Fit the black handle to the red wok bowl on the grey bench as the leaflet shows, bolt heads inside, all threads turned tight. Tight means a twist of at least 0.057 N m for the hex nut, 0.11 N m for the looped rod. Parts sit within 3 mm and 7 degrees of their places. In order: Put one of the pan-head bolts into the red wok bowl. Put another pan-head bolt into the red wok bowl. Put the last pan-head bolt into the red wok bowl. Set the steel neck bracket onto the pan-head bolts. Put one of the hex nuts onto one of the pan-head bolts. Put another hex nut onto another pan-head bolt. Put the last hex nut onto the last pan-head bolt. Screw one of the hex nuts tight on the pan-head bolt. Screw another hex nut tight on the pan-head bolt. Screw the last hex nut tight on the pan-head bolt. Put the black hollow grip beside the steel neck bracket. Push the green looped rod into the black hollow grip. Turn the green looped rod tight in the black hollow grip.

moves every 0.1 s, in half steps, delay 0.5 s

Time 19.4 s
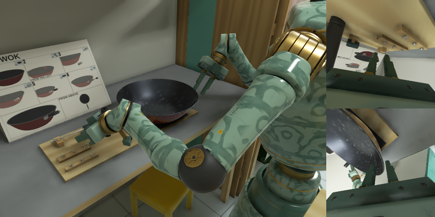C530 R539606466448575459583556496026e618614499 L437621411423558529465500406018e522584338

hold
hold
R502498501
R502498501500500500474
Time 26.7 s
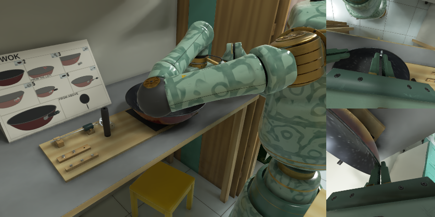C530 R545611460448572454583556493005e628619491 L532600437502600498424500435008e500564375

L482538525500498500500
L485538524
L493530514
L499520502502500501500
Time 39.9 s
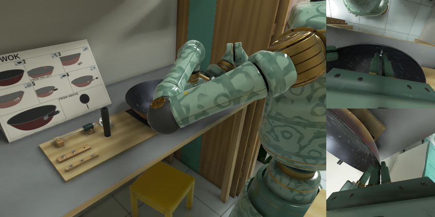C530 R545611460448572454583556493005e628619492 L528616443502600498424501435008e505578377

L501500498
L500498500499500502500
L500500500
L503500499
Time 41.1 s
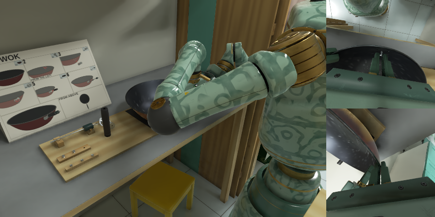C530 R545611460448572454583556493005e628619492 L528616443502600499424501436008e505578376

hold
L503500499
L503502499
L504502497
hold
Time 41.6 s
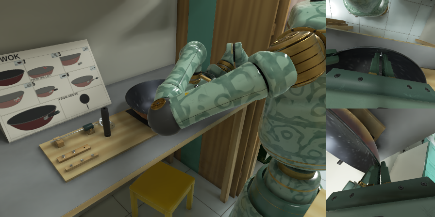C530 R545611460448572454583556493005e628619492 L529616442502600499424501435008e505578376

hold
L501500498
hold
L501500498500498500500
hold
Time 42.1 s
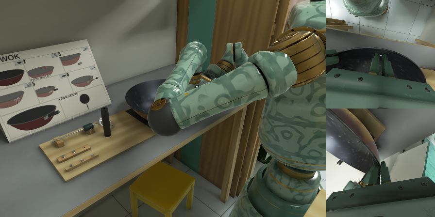C530 R545611460448572454583556494005e628619492 L529616442502600499424501435008e505579376

hold
hold
hold
hold
hold
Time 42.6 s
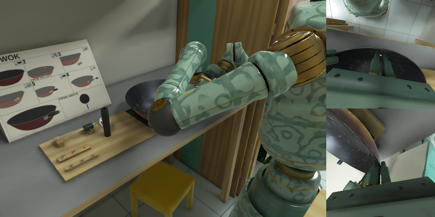C530 R545611460448572454583556494005e628619492 L529616442502600499424501435008e505579376

L500500500
hold
R500500500500500500500
hold
hold
hold
hold
L500500500500500500510
L500500500500500500506
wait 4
L498490504
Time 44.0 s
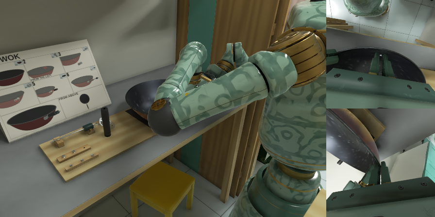C530 R545611460448572454583556494005e628619492 L529616442502600499424501435010e505579376

L495480506
L494460508
L490442511503500499504
L476434516510496494500
L455436521522494489500
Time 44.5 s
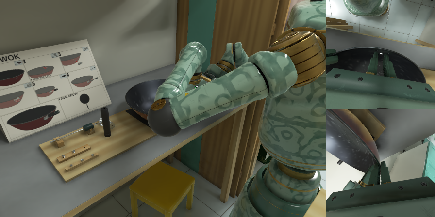C530 R545611460448572454583556494005e628619492 L529617442502600499424501435014e505579376

L423452518533490488500e513524455
L394470508539484491500
L380488487535482503500
L376496469527480517500
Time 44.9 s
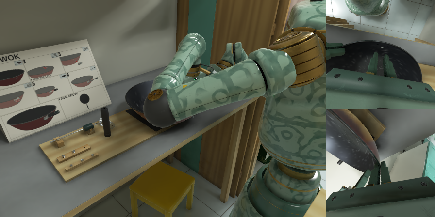C530 R545611460448572454583556494005e628619492 L528610444502600499424501435015e502572378

L378498452520478526500e530530443
L381500442513478532500e530526448
L383500434506478535500e529522454
L385498431502476539500
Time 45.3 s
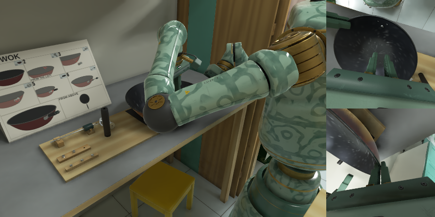C530 R545611460448572454583556494005e628619492 L512598448510597522430522432018e504574370

L386498424501476541500
L389498423500476543500
L388504421500472543500e531526471
L389514423500470543500e533532481
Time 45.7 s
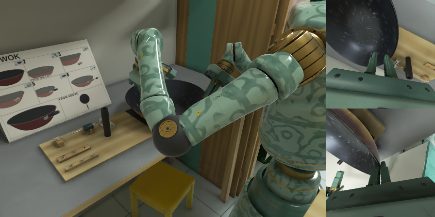C530 R545611460448572454583556494005e628619492 L486597439491592537437524426018e510580358

L397534434505470539500e538538488
L407554444508470536500e540542496
L427580455507472531500e542548502
L447594463508476524500e543548509
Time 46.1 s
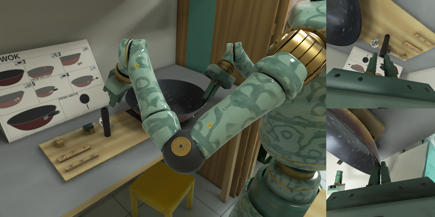C530 R545611460448572454583556494005e628619492 L461597424459584535446509416018e515584349

L470584475504484518500
L486560484502490513500
L497532494
L499512497501498503500
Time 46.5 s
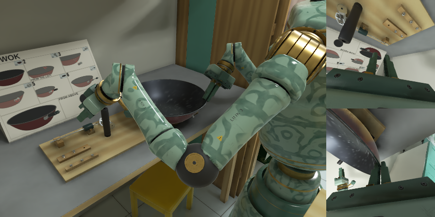C530 R545611460448572454583556494005e628619492 L439604410432569526465500406018e522591347

hold
hold
L502510501500500500497
L502522501
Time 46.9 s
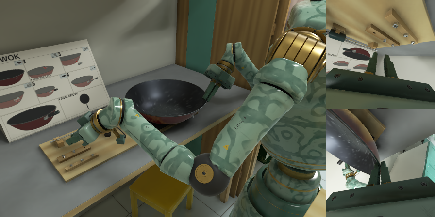C530 R545611460448572454583556494005e628619492 L431620405421558519477500403018e529598348

L500528500
L499526502
L500520500
L500512500
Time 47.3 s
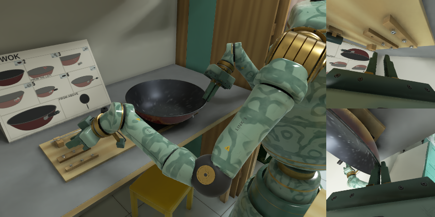C530 R545611460448572454583556494005e628619492 L431622404420557518478500403018e530599348

hold
hold
L501500498500498500485
hold
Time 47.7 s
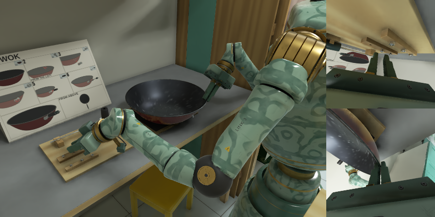C530 R545611460448572454583556494005e628619492 L431627404420557519478500403015e531600349

L502500501500500500500
hold
hold
hold
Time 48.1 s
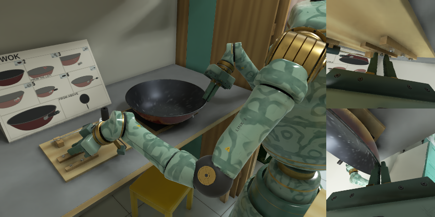C530 R545611460448572454583556494005e628619492 L431629404420557519478500403015e531600349

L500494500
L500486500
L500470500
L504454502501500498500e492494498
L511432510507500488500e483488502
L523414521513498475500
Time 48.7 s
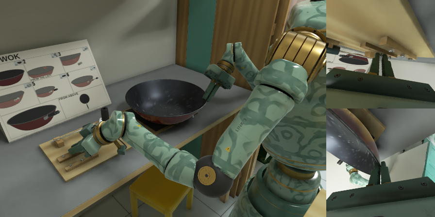C530 R545611460448572454583556494005e628619492 L431629404420557518478500402008e531601350

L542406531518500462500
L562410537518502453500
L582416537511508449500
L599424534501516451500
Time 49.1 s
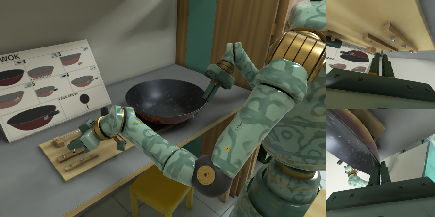C530 R545611460448572454583556494005e628619492 L431623404420558518478501402009e530599349

L613438535492526455500
L619454536484534462500
L624470538480542469500
L627482542480546474500
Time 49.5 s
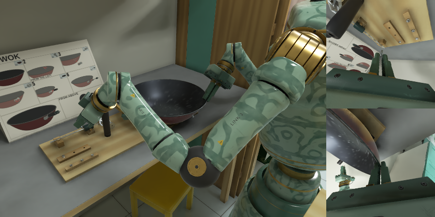C530 R545611460448572454583556494005e628619492 L439604411436573526481517403008e522594351

L627494546480546478500
L623504549481544481500
L622514551482540484500e476482546
L622522548482534486500e478490559
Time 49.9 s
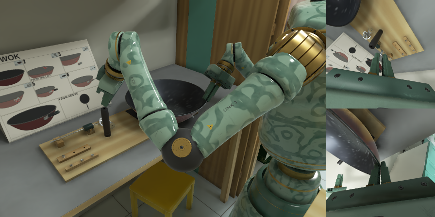C530 R545611460448572454583556494005e628619491 L463591418466589530470520407008e513581350

L621526545481526490500e476484562
L621528541480520492500e475476568
L621530532480516494500e481478576
L617534523482512495500
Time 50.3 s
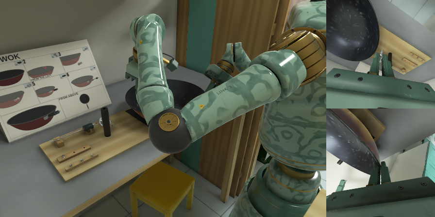C530 R545611460448572454582556494005e628619491 L486589426486596524447513416008e507571353

L585536515486506497500
L548532507492504498500
L521520502
hold
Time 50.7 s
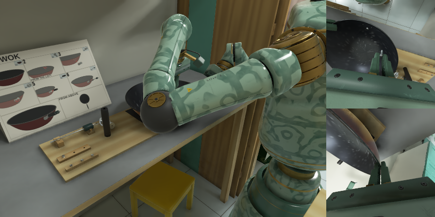C530 R545611460448572454583556494005e628619491 L512594436498599511430507429008e502567366

hold
hold
L498504504
L496510507
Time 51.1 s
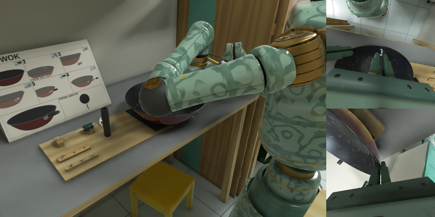C530 R545611460448571453583556494005e628619491 L533601440501600499424500434008e501567379

L492520511
L489528517497500501500
L487532520
L488532519
L494524508
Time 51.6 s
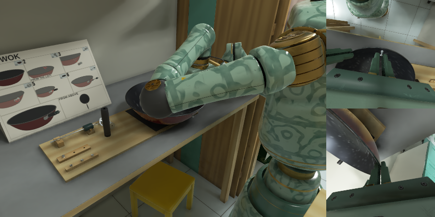C530 R545611460448571453583556494005e628619491 L534602440501600499424500435008e501568379

L500516500
L503508499
L503504499500502500500
hold
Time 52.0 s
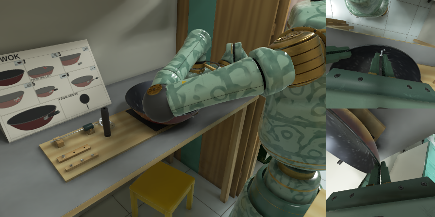C530 R545611460448572454583556494005e628619491 L531608444501600497424499435008e503572381

L500498500
hold
L503496499
L506492497
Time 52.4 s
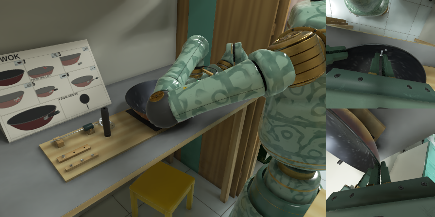C530 R545611460448572454583556494005e628619491 L530612445501600498424499435008e504576381

hold
hold
hold
hold
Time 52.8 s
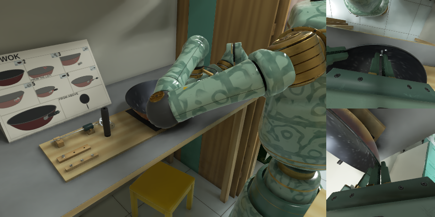C530 R545611460448572454583556494005e628619491 L530612445501600498424500435008e504576381

L502500501
hold
hold
hold
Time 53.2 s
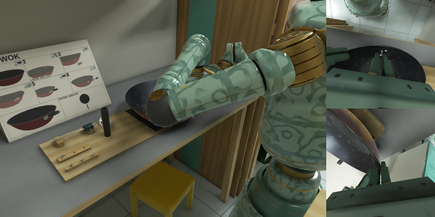C530 R545611460448572454583556494005e628619491 L531612445501600498424499435008e504575381

hold
L501498498
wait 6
L501500498
L501502498
L504502497
L504502497
L504502497
Le503510499
L502500496
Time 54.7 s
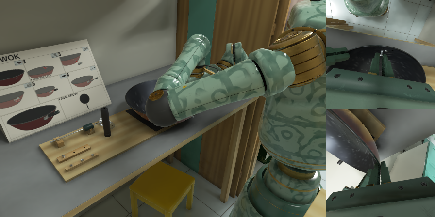C530 R545611460448572454583556494005e628619491 L531612444501600498424499435008e504575381

R500500500500500500500 L500500500e498494499
hold
hold
hold
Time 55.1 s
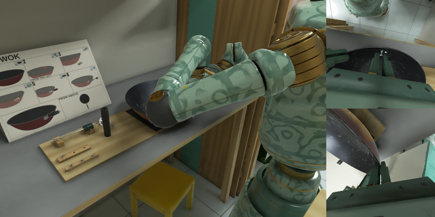C530 R545611460448572454583556494005e628619491 L532612444501600498424500435008e504576381

hold
hold
hold
L501498498
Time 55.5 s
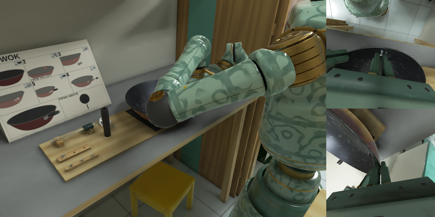C530 R545611460448571454582556494005e628619491 L532612444501600498424499435008e504575380

hold
L503500499
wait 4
L501500498
hold
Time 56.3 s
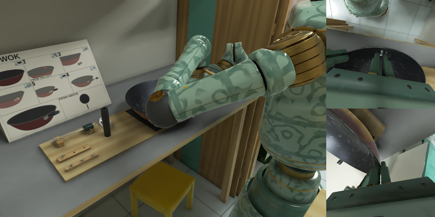C530 R545611460448571453582556494005e628619491 L532612444501600498424499435008e504575380

L501500498
hold
L501500498
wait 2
L501500498
hold
L503500499
hold
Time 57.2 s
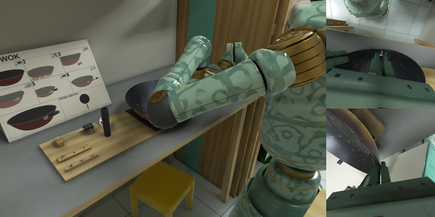C530 R545611460448571453582556494005e628619491 L532613443501600498424500435008e504576380

hold
L501500498
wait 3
L501500498
hold
L503502499
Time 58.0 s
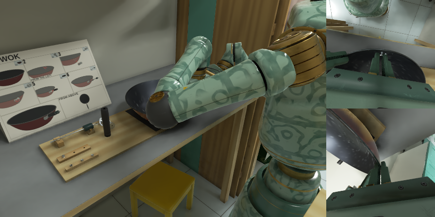C530 R545611460448571453582556494005e628619491 L533613443501600498424499435008e504576380

hold
hold
hold
L501500498
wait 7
L500502500
L502500501
hold
L503498499
hold
hold
